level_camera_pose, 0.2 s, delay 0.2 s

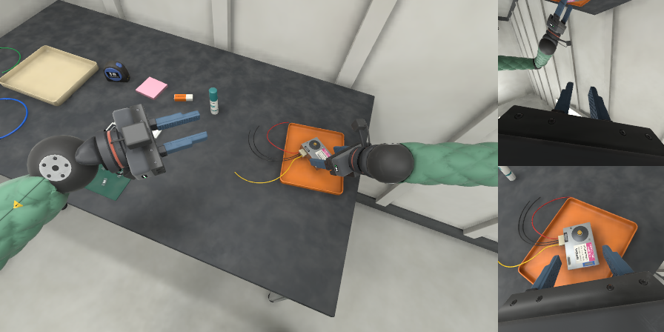R 259 609 396, -32 76 56, 86 0 50, 78. L -71 359 285, 91 3 42, -39 -32 87, 30. Camera 1473, 5 86 50, 100 -6 0
R565652349468576556586500550078 L482590321591503542461468587030

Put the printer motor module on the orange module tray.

R569632346468576556586500550078
